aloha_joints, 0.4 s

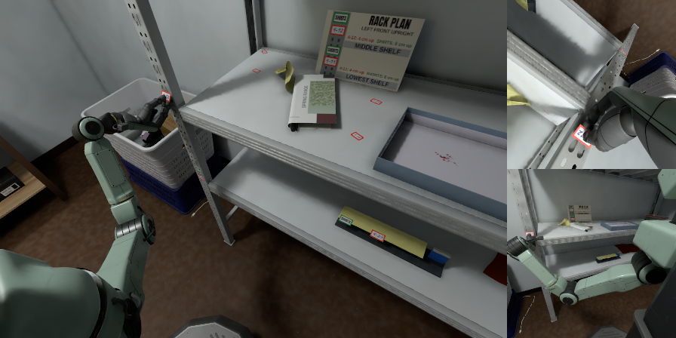R joints -77 50 96 126 90 29, 454 608 485, 91 30 30, 28 9 -96, 0, tips 20 47 149, 32 63 150, 8 63 150, -13 52 67. Torso joints 466. Camera 282 -243 962, 34 58 -74, 80 -60 -11
[-1.344, 0.877, 1.668, 2.208, 1.578, 0.501, 0.00, 0.020, 0.047, 0.149, 0.032, 0.063, 0.150, 0.008, 0.063, 0.150, -0.013, 0.052, 0.067, 0.466]

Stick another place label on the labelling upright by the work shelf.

[-1.325, 0.963, 1.623, 2.288, 1.736, 0.468, 0.00, 0.020, 0.046, 0.149, 0.032, 0.063, 0.150, 0.008, 0.064, 0.150, -0.013, 0.052, 0.067, 0.466]
